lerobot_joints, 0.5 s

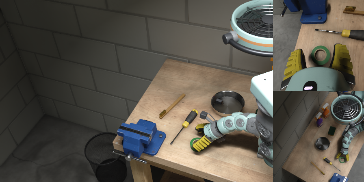R joints 79 -1 27 26 87 -18 138, 354 -340 53, 65 -40 -65, -54 -84 -2, 69. Torso joints 718. Camera 775 609 1332, -15 -71 -68, -94 32 -12
{"j1.pos": 78.7, "j2.pos": -1.4, "j3.pos": 27.3, "j4.pos": 26.3, "j5.pos": 86.7, "j6.pos": -18.4, "j7.pos": 137.7, "grip.pos": 80, "t1.pos": 718.0}

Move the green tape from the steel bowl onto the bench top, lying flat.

{"j1.pos": 73.8, "j2.pos": -1.5, "j3.pos": 24.4, "j4.pos": 24.0, "j5.pos": 84.5, "j6.pos": -17.4, "j7.pos": 130.8, "grip.pos": 78, "t1.pos": 718.0}
